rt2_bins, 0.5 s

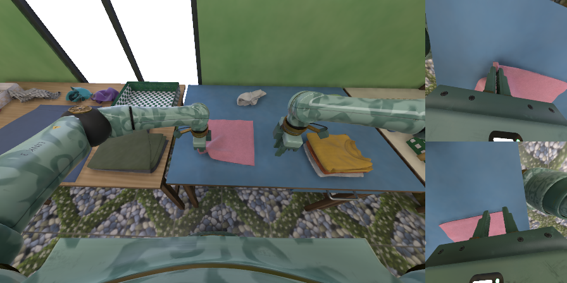R 431 -251 907, -2 1 -100, -99 13 2, 28. L 490 51 823, 1 0 -100, 100 2 1, 4. Base. Head 0 54. Camera 137 0 1370, 58 0 -81, 0 -100 0

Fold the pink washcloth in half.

0 128 128 128 128 128 128 190 80 164 124 129 129 132 255 128 128 128 128 128
